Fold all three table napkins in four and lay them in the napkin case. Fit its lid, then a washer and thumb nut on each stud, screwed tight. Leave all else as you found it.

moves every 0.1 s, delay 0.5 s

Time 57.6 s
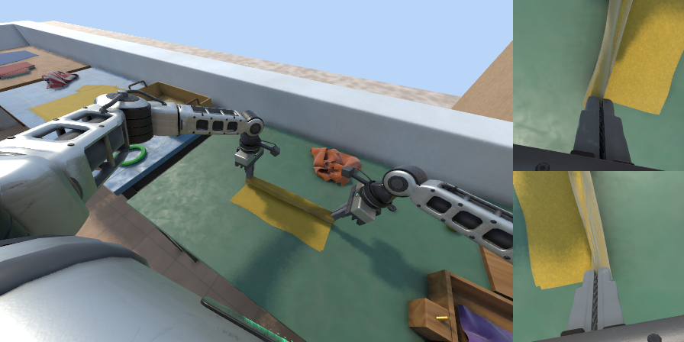C549 R560632314466593510552510585002e607566243 L493633354495599491448490415002e438553323 E523548

hold
hold
L499500500
hold
hold
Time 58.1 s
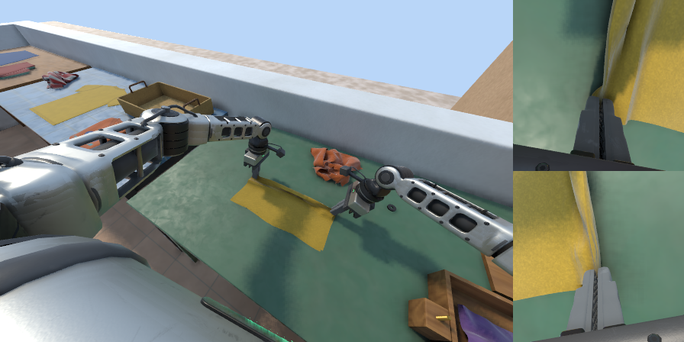C549 R563638319464593507552514585002e602569248 L497640360493599488448486416002e451558322 E523548

hold
L499501501
hold
L500500500
hold
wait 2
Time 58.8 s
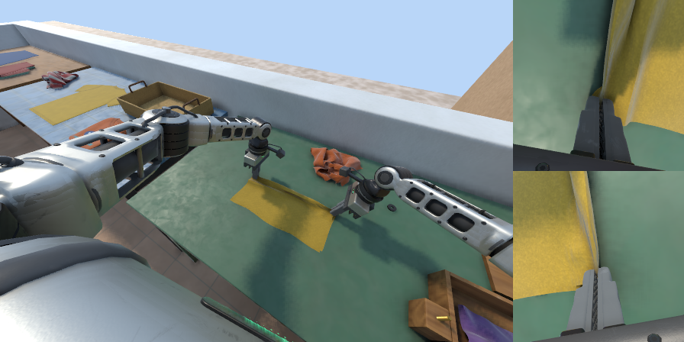C549 R563639319464593507552514585002e602569248 L496640360493599488448486416002e450558322 E523548

R500499500500500500524 L500500500500500500524
R500497501e502495501 L500497501
R502490504 L503490504
R504483507 L505483508
R505482508 L505482508
R504486507 L504486506e506490503
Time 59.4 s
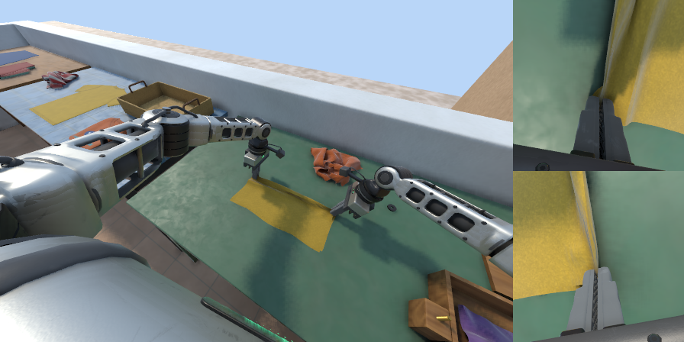C549 R563639319464593507552514585019e602569248 L496640360493599488448486416004e450558322 E523548

R501492504 L503493503
L501497501
hold
hold
R495499499500501500524 L504498498500502500524
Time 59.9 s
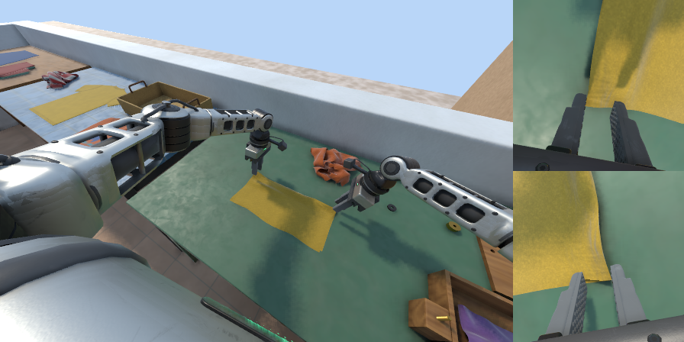C549 R565631322464593507552514585026e603565250 L498633363493599488448486416026e452554323 E523548

R488497497500504500500 L509496495500504500500
R478496496500511499500 L516494492500511499500
R469495495500518498500 L521494489500519498500
R463497494499526497500 L524496487500527497500
R461498494499533497500 L524498487500532497500
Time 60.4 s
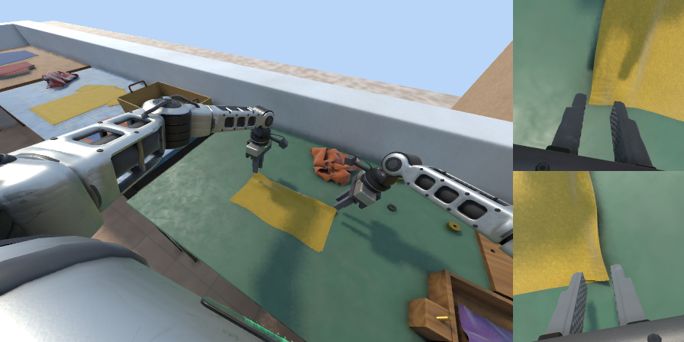C549 R564630322464593507552514584028e603564250 L499632363493599488447486416028e453553323 E523548

R460499494499536497500 L523499488500535497500
R461499493499536496500 L523499488500535496500
R461499493499536496500e475510518 L524500488500535496500e511497498
R461500493499537497500 L524500488500536496500
R462499492499537497500 L524499488500536496500
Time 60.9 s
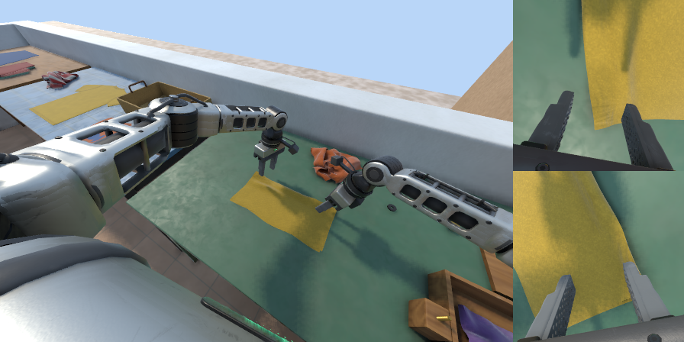C549 R547628320473595519581511558050e602566250 L510629357493599491418489443050e458553323 E523548

R463499492499536496500 L523499488500535496500
R465499492499533497500 L522499488500533496500
R469500493499529497500 L519499490500529497500
R479500495500521498500 L514500493500520498500
R487499496500513499500 L508500496500512499500
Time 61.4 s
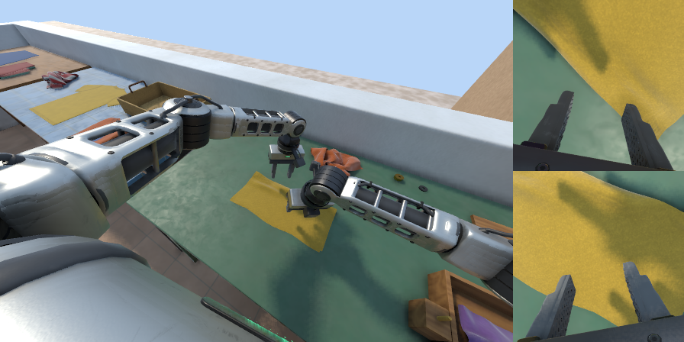C549 R526628316497596528600505493050e587573259 L523629350495600495400496508050e464552321 E523548

R494499498500506500500 L503500498500506499500
hold
hold
hold
hold
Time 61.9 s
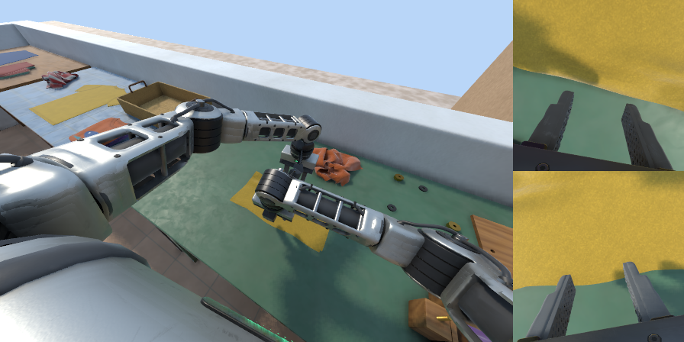C549 R512628312514596524586500449050e568579265 L532629346498600497414500551050e470553319 E523548

L500500500
hold
L501499500
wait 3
R500507500500501500500e499499501 L499506499
R499514500500503500500 L499513497500501500500
R499521500500504500500 L499522496500503500500e505507497
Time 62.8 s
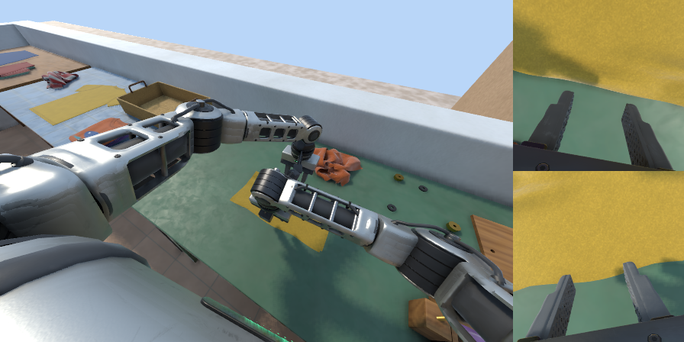C549 R511627312514596524586500448050e567579265 L532628345499600497415501553050e469553320 E523548

R498525500500504500500 L499526497500503500500e506509495
R499522500500503500500 L499522498500502500500e503511494
R499516500 L499515498
R499510500 L500509499501501500500
R500505500 L500506500
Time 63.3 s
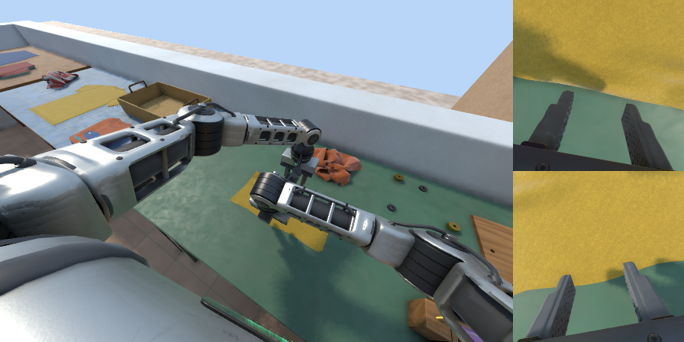C549 R511633312515596523584500445050e566580264 L532634345499600497416501554050e470555319 E523548

R500502500500500500500 L500503500500500500500
hold
hold
R500502500500500500493 L500501500500500500493
hold
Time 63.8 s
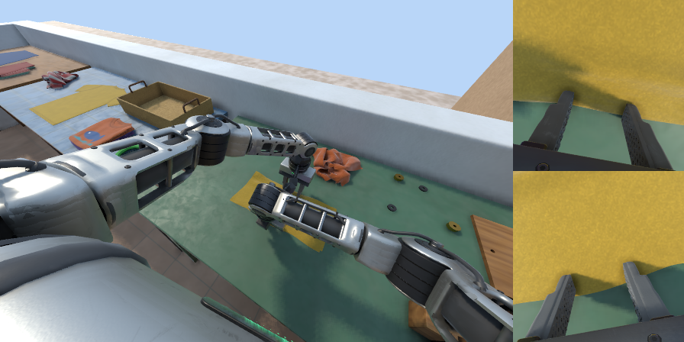C549 R511641313516596523582500443050e564583263 L532641344499600497417500556050e472559317 E523548

hold
R500502500500500500504 L500501500499500500493
R500502500500500500504
R501502499499500500504 L500501500500500500493
hold
R501502500500500500493 L500501500500500500493
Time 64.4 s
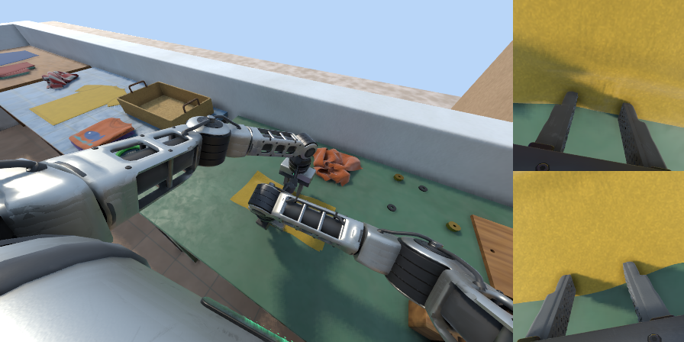C549 R511641313516596523582500443050e564583263 L532641344498600497417500556043e472559317 E523548

hold
R500502499500500500493 L500501500500500500493
hold
R500502499499500500493 L499501501500500500494
hold
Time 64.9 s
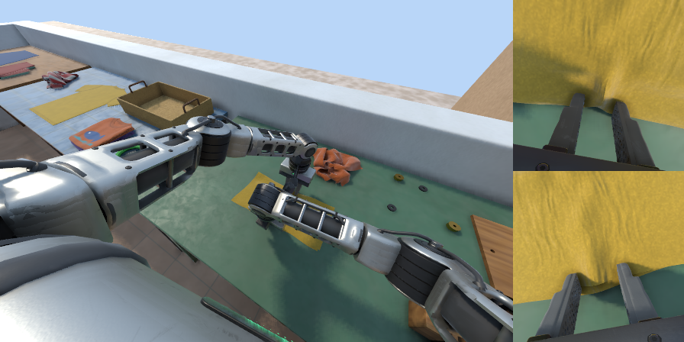C549 R511641313516596523582500443031e564583263 L532641344498600497417500556022e472559317 E523548

R500502500499500500493 L500501501500499500497
hold
R500502499500500501496 L500501500500500500497
hold
R500502499500500500497
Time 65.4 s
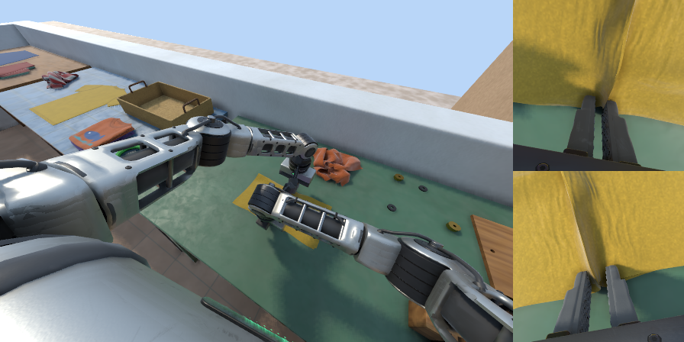C549 R511641313516596523582500443017e564583263 L532641344498600497418500557009e472559317 E523548

L500501501500500500504
R500502500499500500500
hold
hold
R500502499500500500504
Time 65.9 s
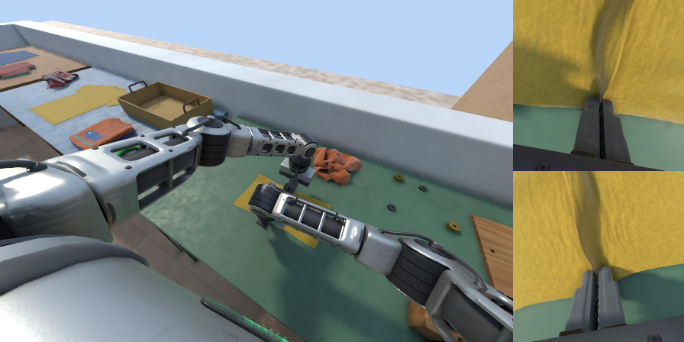C549 R511641313516596523582501443002e564583263 L531641344498600497417500556002e472559317 E523548

hold
hold
R500494499499500501490 L500493501500500499490
R500484499 L500483501
R500467500 L501466501
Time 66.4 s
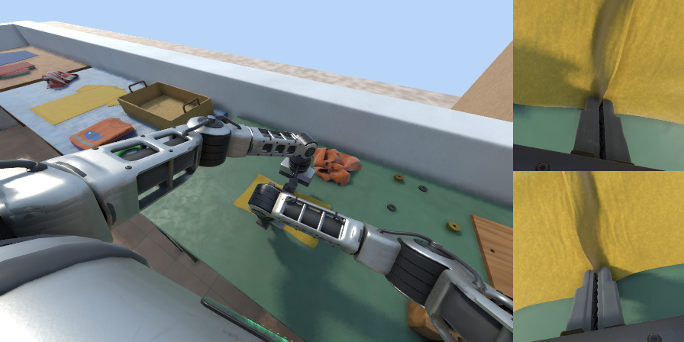C549 R511641313516596523582500443002e564583263 L531641344498600497417500556002e472559317 E523548

R500453500e505483512 L500452500
R500445500 L500445500
R500443500e502477516 L500443500e491468509
R499442500e504464521 L500442500500500501500e494467507
R500442500e507449525 L500441501e495469504
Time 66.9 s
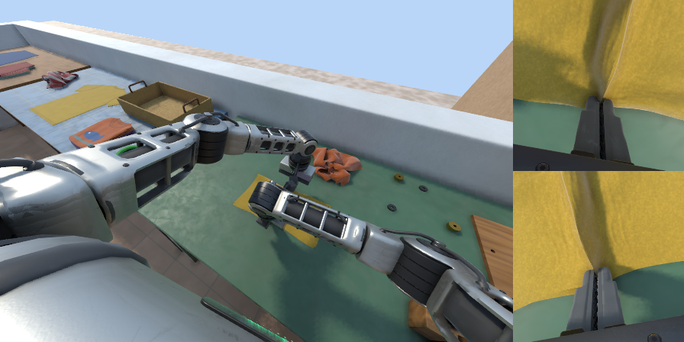C549 R511636312515596523582501442002e565581264 L531636344499600497417501556002e469555319 E523548

R500442500e508439523 L500441501e496471503
R500443499e507436517 L500442500e499472500
R500445499e504436511 L500445500e500473499
R500449500e502441505 L500450500e502475498
R500462500e500453501 L500462500
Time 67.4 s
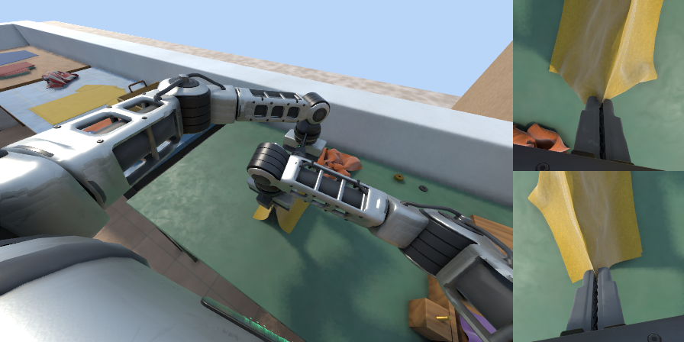C549 R511605312515596523582501443002e568563274 L531606344498600497417500556002e464539324 E523548

R500476500e500469499 L500476500
R500489500e500485499 L501489500
hold
R500500500
L500500501
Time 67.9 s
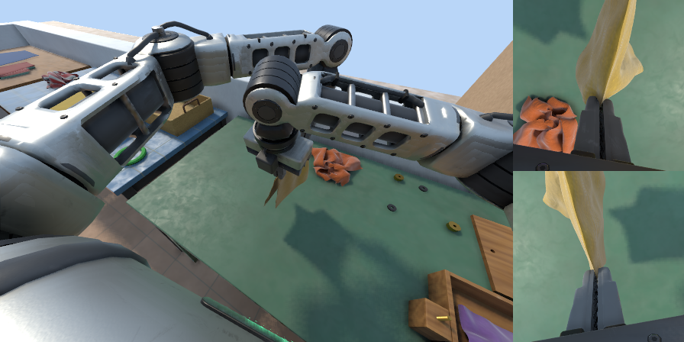C549 R511575312516596523582500442002e571531280 L531576344498600497417500556002e464525323 E523548

hold
hold
hold
hold
hold
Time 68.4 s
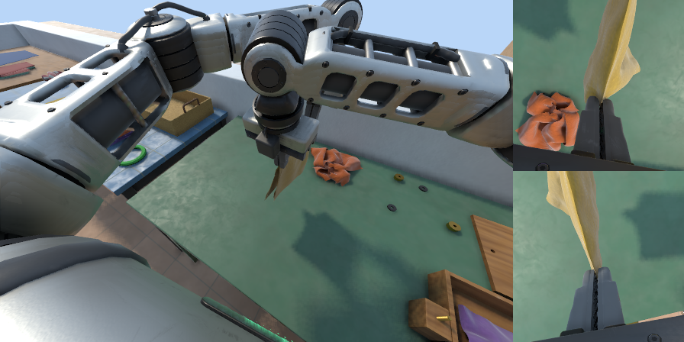C549 R511571312516596523582500442002e571527279 L532572344498600497417500556002e464524323 E523548

hold
hold
hold
hold
hold
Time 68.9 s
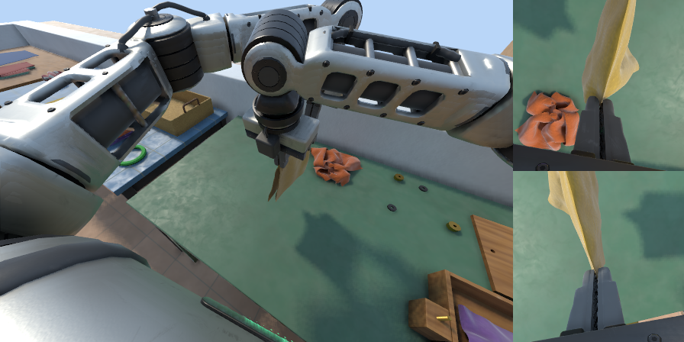C549 R511571312516596523582500442002e571527279 L532572344498600497417500556002e465524323 E523548

hold
hold
hold
hold
hold
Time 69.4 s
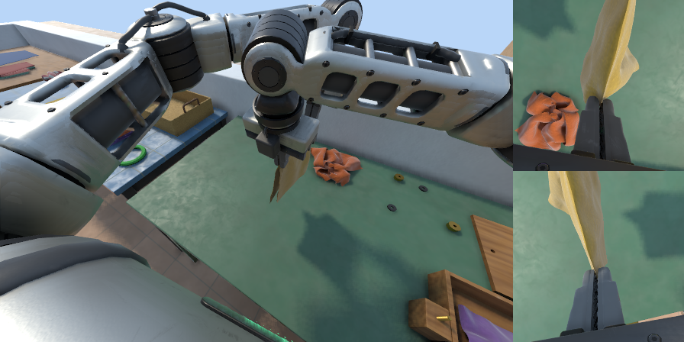C549 R511571312516596523582500442002e571527279 L532572344498600497417500556002e465524323 E523548

hold
hold
hold
hold
hold
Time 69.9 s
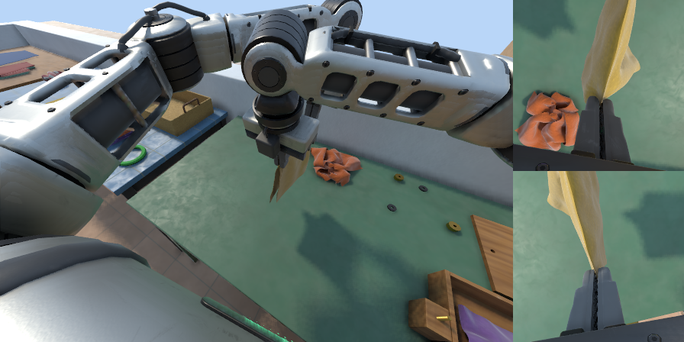C549 R511571312516596523582500442002e571527279 L532572344498600497417500556002e465524323 E523548

hold
hold
hold
hold
hold
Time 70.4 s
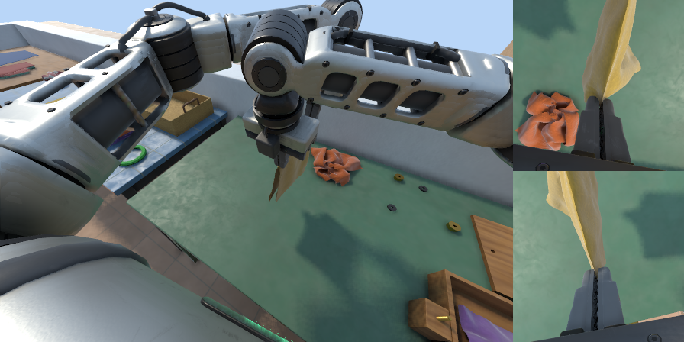C549 R511571312516596523582500442002e571527279 L532572344498600497417500556002e465524323 E523548

hold
hold
hold
hold
hold
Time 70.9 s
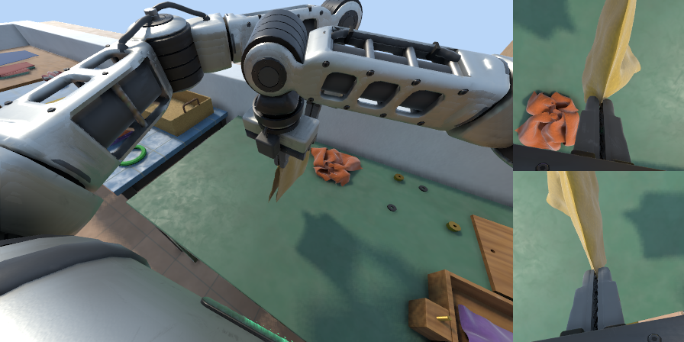C549 R511571312516596523582500442002e571527279 L532572344498600497417500556002e465524323 E523548

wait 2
B499500497
B498500488
B497500475
B496500462
R501500499 B495500450
R501500499 L501500499 B494500440
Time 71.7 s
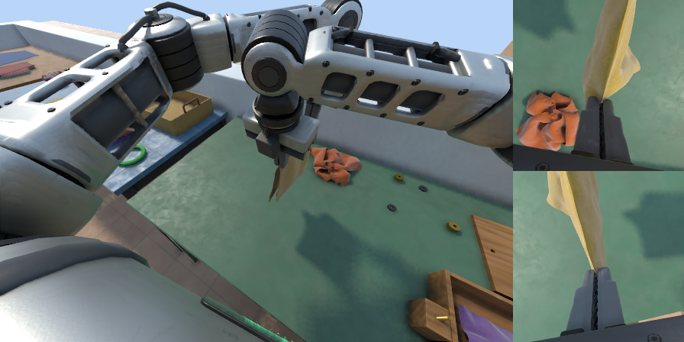C549 R511571312516596523582500442002e571527279 L532572344498600497417500556002e465524323 E523548

B493501432
L501500500 B492501428
R500500500 L501500500 B492501427
B493500428
B493500432
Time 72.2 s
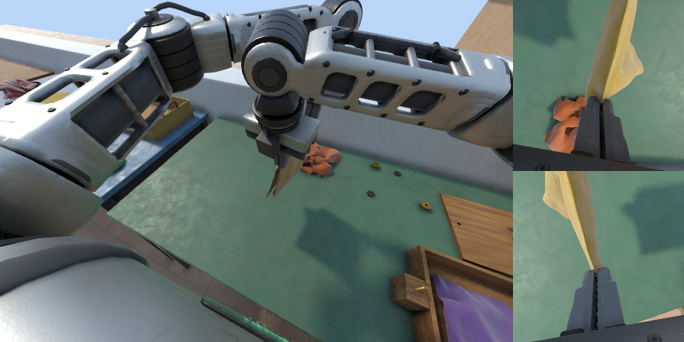C549 R511571312516596523582500443002e571527279 L532572344498600497417500556002e465524323 E523548

B493500438
B494501448
B496501459
L498500501 B498500472
R499500500 B499500486
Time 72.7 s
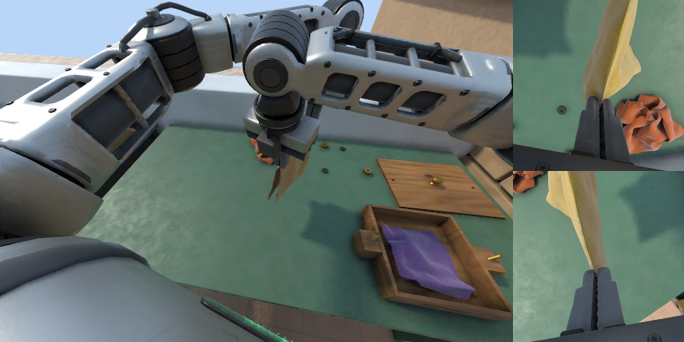C549 R511571312516596523582500443002e571527279 L532572344498600497417500556002e465524323 E523548

R498500500 L499500501
hold
hold
R501500500
hold
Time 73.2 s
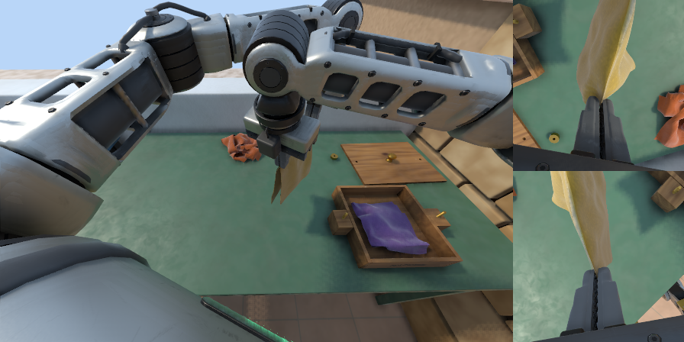C549 R511571312515596523582500443002e571527279 L532572344498600497417500556002e464524323 E523548

hold
hold
hold
hold
hold
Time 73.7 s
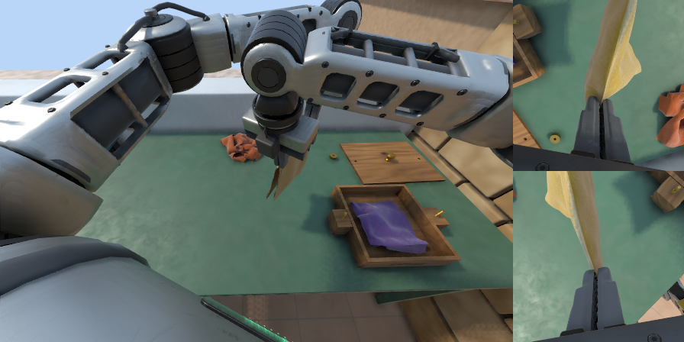C549 R511571312516596523582500443002e571527279 L531572344498600497417500556002e464524323 E523548

hold
hold
hold
hold
hold
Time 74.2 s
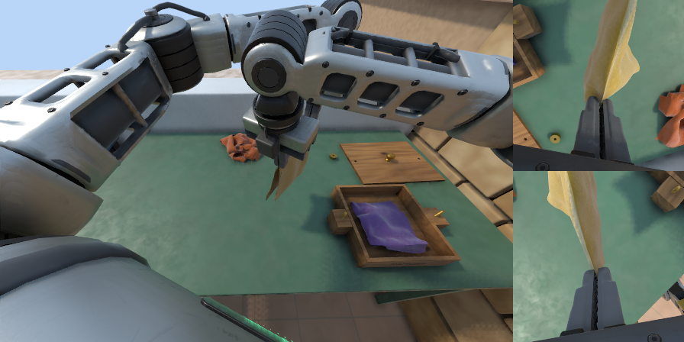C549 R511571312516596523582500443002e571527279 L531572344498600497417500556002e464524323 E523548

hold
E497500
E478500
E449500
E421500
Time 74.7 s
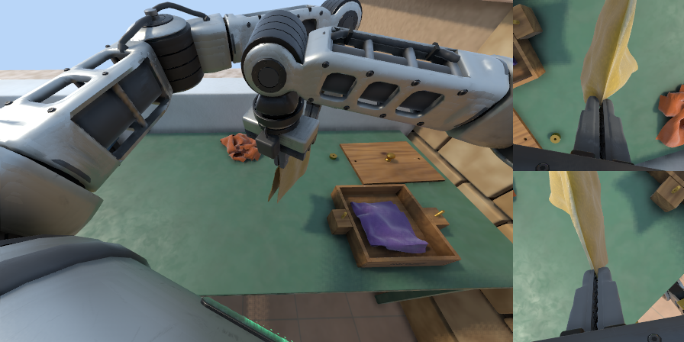C549 R511571312516596523582500443002e571527279 L532572344498600497417500556002e464524323 E523548

E409500
E420500
E449500
hold
hold
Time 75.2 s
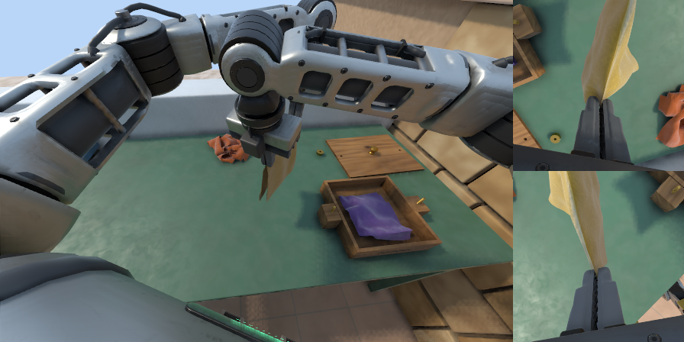C549 R496571313512596525591500458002e561527291 L511572348499600497409500541002e449524316 E513548

hold
hold
hold
hold
hold
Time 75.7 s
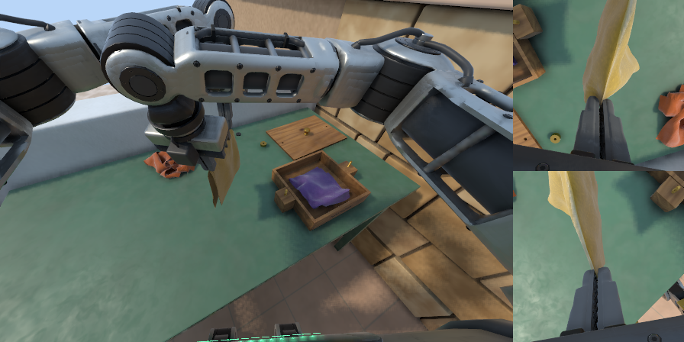C549 R472571310504596527599500484002e541527306 L477572347500600496401500514002e426524299 E497548

hold
hold
R506500504499496499500e507492500 L503500500500496499500
R513500510499491498500e517488501 L508500501499491498500
R524500519498483497500e530492502 L515500502498483497500
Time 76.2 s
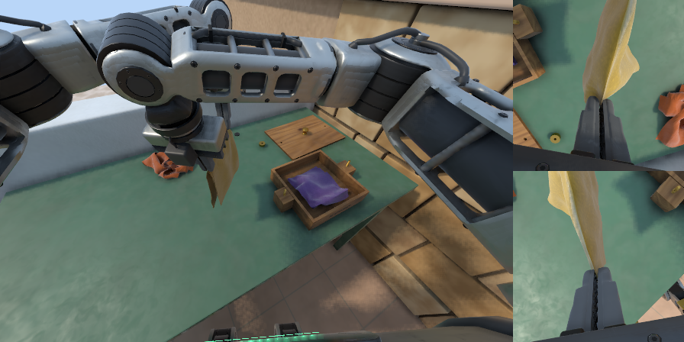C549 R472571309504596527599500485002e540527306 L477572347500600496401500514002e426524299 E496548

R535500526496475495500 L521500503497475496500
R542501532495470494500 L526500504496470495500
R545500534496468494500 L527499504495468494500
R547500535496467493500 L527499504496467494500
R547500535496466493500 L528499504496467494500e513501501
R546500535496466493500 L528500505496466494500e514500502
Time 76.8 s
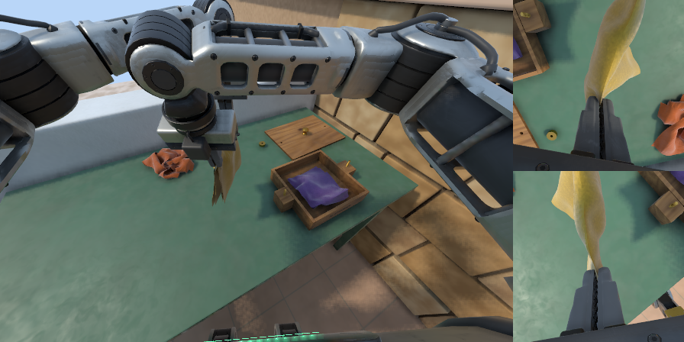C549 R480571316503597526600496504002e553524307 L481572348504600495400504494002e430524300 E496548

R547500535496466493500 L527500506496466494500e511502501
R547501534496465493500 L527499505496467493500e509502501
R547501534496465493500 L527499506496466493500e509501501
R547500535496466492500 L527499506495466494500e511500500
R547500536496466492500 L527499506495467494500
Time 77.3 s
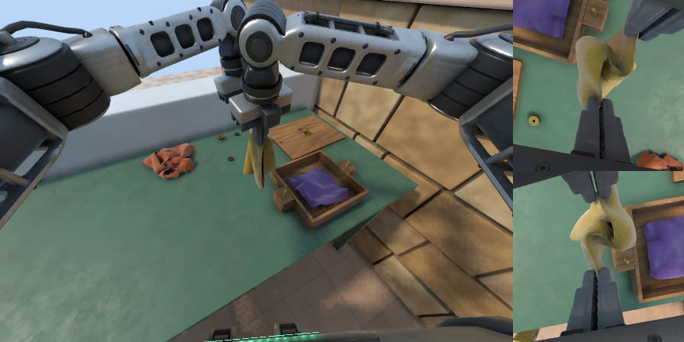C549 R505571334500598518578489561002e575527304 L496571350519598493423511437002e438526301 E496548

R547500535496465493500 L527500506496467494500
R547500535496465493500 L526500507496466494500
R546502534496467493500 L525501506496467494500
R542505532497469494500 L523504506496470495500
R532515525498476495500 L517515505497477496500e511503499
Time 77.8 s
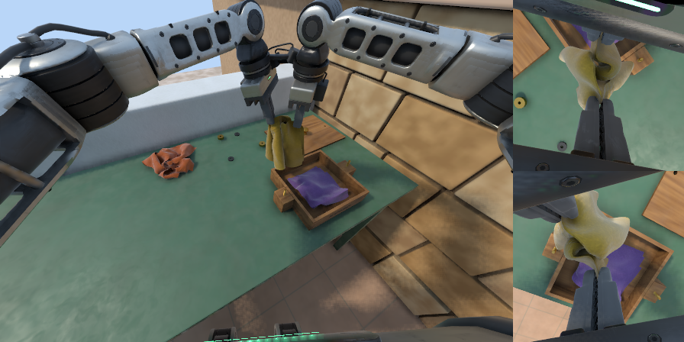C549 R531572353504599510524489596002e583527301 L511571353532595502477510403002e444526301 E496548

R522526517499483496500 L512526503498484497500
R510538509500490497500 L506537501499491498500
R504545502 L502544498
R504546495 L502546494
R507543489501500501500 L505543489501500501500
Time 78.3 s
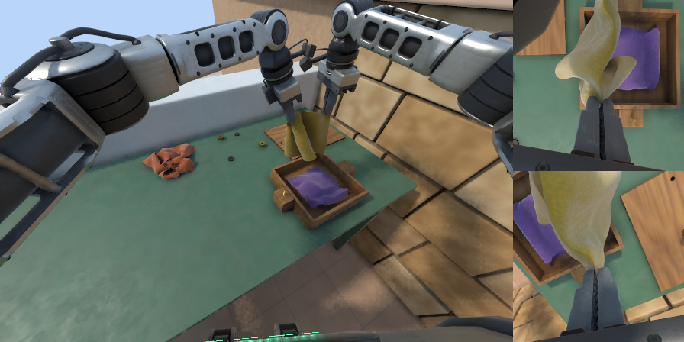C549 R556573371510599506465497594002e579528303 L525573357536592516535502406002e451528300 E496548

R510540482503500502500 L509540481503500502500e498513499
R513537476504500502500 L512537474504500502500e500508500
R515535471505500502500 L513535471505500503500
R516534469505500502500e536509474 L514534469505500503500
R517534469505500503500 L515534468505501503500
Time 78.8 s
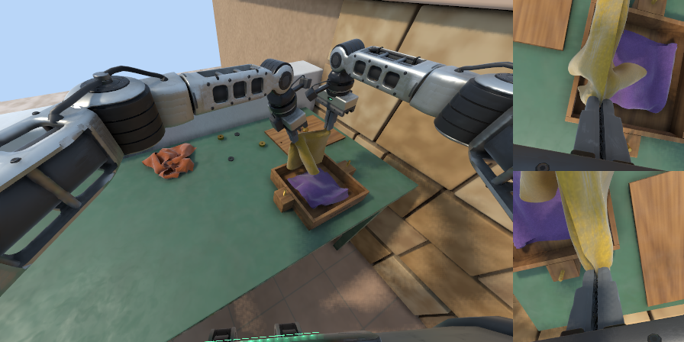C549 R560595373512599507454499589002e582539301 L528594355537591519546500411002e452539300 E496548

R516533469505501503500 L515534468505501503500
R515532470505501503500 L514533470505500503500
R514530473505500503500 L513530472505500503500
R512524479506500503500 L510524477505500503500
R509518484506500502500 L507518484505500503500e511516493
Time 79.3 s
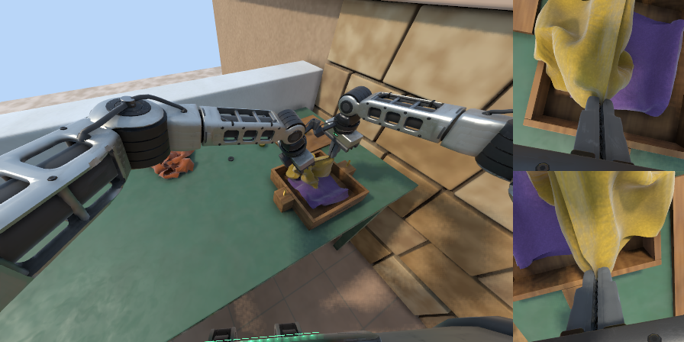C549 R568615359508599515454490588002e601546288 L536614341533591527546509412002e455544299 E496548

R505512490504500502500 L504512490504500503500e506516494
R502506495503500501500 L501506495503500502500e503510497
R502503499 L500502499e501504499
R501501500500500500500 Le499503499
hold
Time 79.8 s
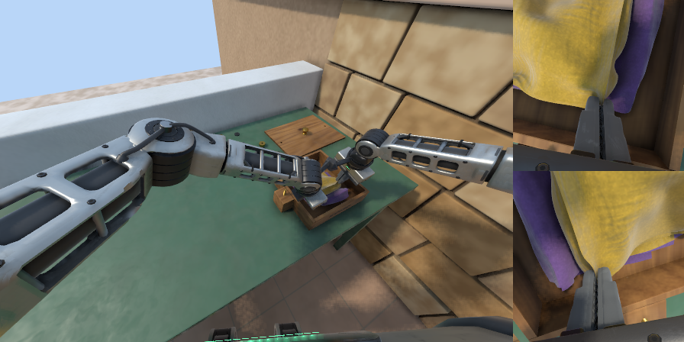C549 R575631344503597525455479587002e612550275 L543630327528589535545520413002e463552296 E496548

hold
R500501500500500500516 L499501500500500500516
hold
hold
L500499500
